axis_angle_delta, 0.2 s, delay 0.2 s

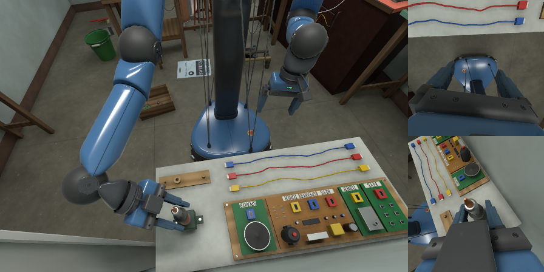R 672 -267 149, 23 67 -71, 95 -32 0, 43. L 379 62 146, 7 -11 -99, -20 -98 9, 94. Base. Camera 750 -183 637, -52 0 -85, 10 99 -7

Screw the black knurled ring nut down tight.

right position: -0.2 0.1 -0.1; rotation: -0.07 0.07 0.99 1.8; gripper: 2.6
left position: 0.0 0.0 0.0
base: 0.0 0.0 0.0
